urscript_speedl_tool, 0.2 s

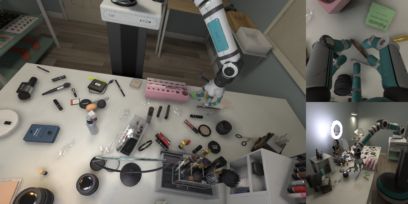R 385 589 484, -2 100 7, 100 2 -9, 48, tips 0 -32 147, 31 -10 147, 19 25 146, -19 25 146, -30 -10 146. Base. Camera 661, 12 80 59, 99 -14 0

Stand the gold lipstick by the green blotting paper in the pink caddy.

speedl(in_tool([0.102, 0.037, 0.026, 0.02, -0.11, -1.77]), a=5)
rq_move(178)
set_thumb([0.000, 0.000, 0.000])
set_index([0.000, 0.000, 0.000])
set_middle([0.000, 0.000, 0.000])
set_ring([0.000, 0.000, 0.000])
set_little([0.000, 0.000, 0.000])
set_base([0.000, 0.000, 0.00])
